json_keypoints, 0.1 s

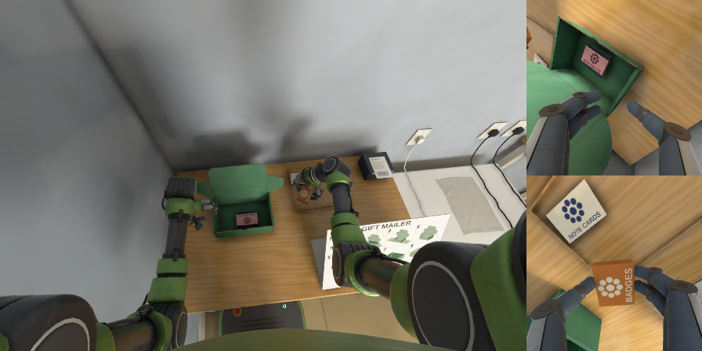R 547 -237 94, -2 2 -100, -55 -83 0, 49, tips 0 -33 145, 12 33 146, -12 33 147. L 459 167 165, 18 -38 -91, -40 82 -42, 35, tips 0 27 146, 12 -26 147, -12 -25 147. Base. Camera 101 -7 1023, 51 -5 -86, -10 -99 0
{"right": {"points": [550.0, -239.3, 213.7, 566.2, -208.0, 93.8, 527.9, -265.9, 93.6], "thumb": [0.0, -33.2, 145.3], "index": [11.5, 33.4, 146.4], "middle": [-11.5, 33.2, 146.8]}, "left": {"points": [437.3, 212.6, 274.1, 448.3, 190.0, 153.5, 470.2, 144.8, 176.7], "thumb": [0.0, 26.7, 145.6], "index": [11.5, -26.0, 147.0], "middle": [-11.5, -25.4, 146.9]}, "base": [0.0, 0.0, 0.000]}

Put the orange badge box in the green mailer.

{"right": {"points": [504.1, -209.1, 240.0, 511.6, -182.2, 120.1, 489.8, -232.4, 120.0], "thumb": [0.0, -23.0, 143.5], "index": [11.5, 23.9, 144.6], "middle": [-11.5, 23.6, 145.4]}, "left": {"points": [437.4, 212.6, 274.0, 448.5, 190.1, 153.5, 470.4, 144.9, 176.7], "thumb": [0.0, 26.6, 145.6], "index": [11.5, -25.9, 147.1], "middle": [-11.5, -25.3, 147.0]}}
